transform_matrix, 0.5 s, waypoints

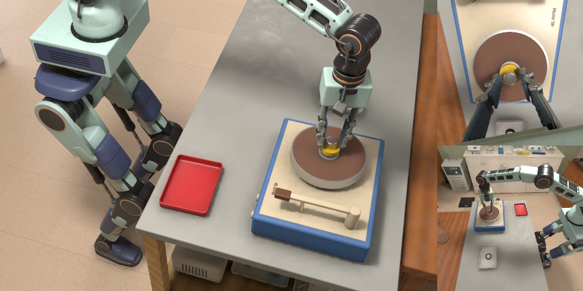R 683 -163 946, 0 -1 -100, -97 -25 0, 37. Base. Camera 667 -1010 1822, -19 64 -75, 95 30 1
matrix: 0.246 -0.969 0.003 0.683 -0.969 -0.246 -0.006 -0.163 0.007 -0.001 -1.000 0.946; gripper: 0.037
base: 0.000 0.000 0.000

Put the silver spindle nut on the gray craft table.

matrix: -0.756 -0.654 0.009 0.683 -0.654 0.756 -0.005 -0.162 -0.003 -0.010 -1.000 0.946
